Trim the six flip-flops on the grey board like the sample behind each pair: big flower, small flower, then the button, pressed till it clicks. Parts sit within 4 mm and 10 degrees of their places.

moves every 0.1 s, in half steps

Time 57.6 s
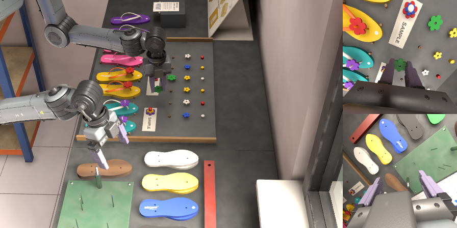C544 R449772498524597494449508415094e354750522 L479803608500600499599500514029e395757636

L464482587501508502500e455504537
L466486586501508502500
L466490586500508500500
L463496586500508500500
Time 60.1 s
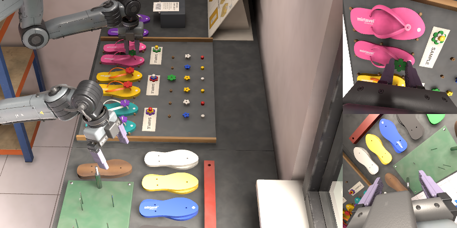C544 R449772498524597494449508415094e354751522 L455807666500600500600500494029e371757634

L500516500
hold
hold
hold
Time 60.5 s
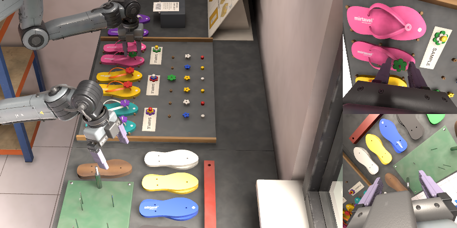C544 R449772498524597494449508415094e354751522 L455808666500600499600500494043e371757632

hold
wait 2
L500484500
L502470499
L509468495e502500522
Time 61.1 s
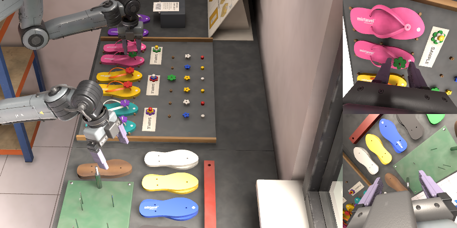C544 R449772498524597494449508415094e354751522 L455805666500600500600500494043e371757633

L519474486e508500525
L541486468e525504522
L562496448e545506520
L571504440e554504516
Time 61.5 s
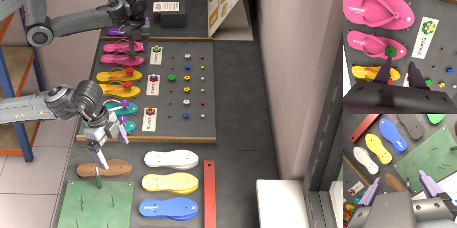C544 R449772498524597494449508415094e354751522 L464801659500600500600500494043e377757639

L572512442e559502508
L571522443500500500500e560500499
L571530440
L571530440
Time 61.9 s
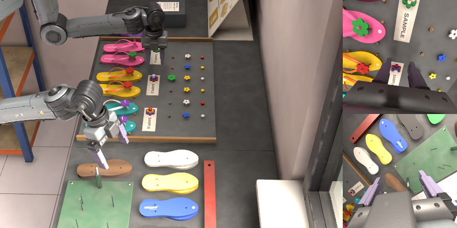C544 R449772498524597494449508415094e354750522 L480806646500600500600500494043e391757639

L569526444
L554516458
L536506471
L518502484
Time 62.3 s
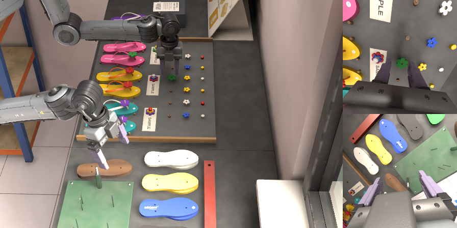C544 R449772498524597494449508415094e354750522 L492810636500600500600500494043e402756637

L506502494
hold
hold
hold
L500514500
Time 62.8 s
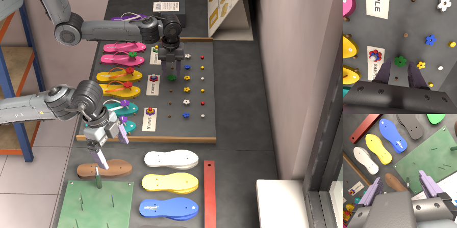C544 R449772498524597494449508415094e354750522 L493810636500600500600500494043e403756636

L500526500
L500524500
L500516500
L500508500
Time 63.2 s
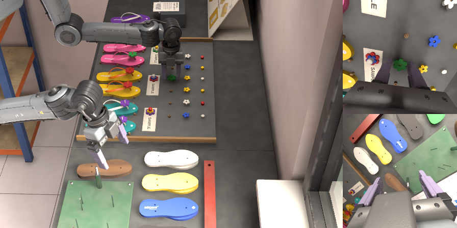C544 R449772498524597494449508415094e354750522 L493815636500600500600500494043e403756635

hold
hold
L500500500502500499482
hold
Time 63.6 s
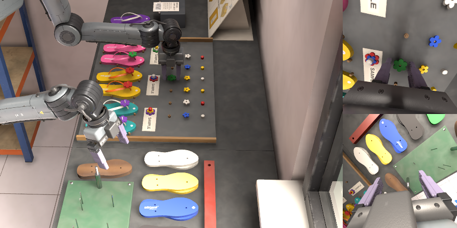C544 R449772498524597494449508415094e354750522 L493815636500600500600500494043e403756635

hold
hold
hold
hold
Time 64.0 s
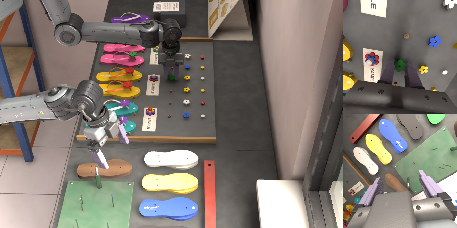C544 R449772498524597494449508415094e354750522 L493815636500600500600500494029e403756635

hold
hold
L500500500500500500495
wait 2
L500488500
L498476501
L491476515
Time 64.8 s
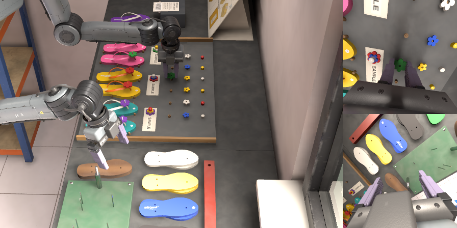C544 R449772498524597494449508415094e354750522 L493812636501600500600500494029e402756636

L481478530
L465470550
L452464564
L449464571
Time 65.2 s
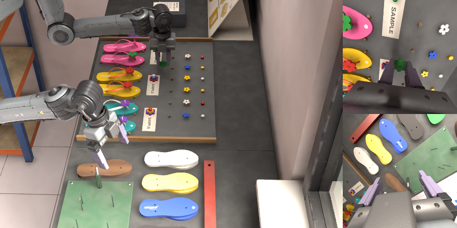C544 R449772498524597494449508415094e354750522 L484805648501600500600499494029e395757639

L450468572
L452478571
L450488572
L449494571e473502505
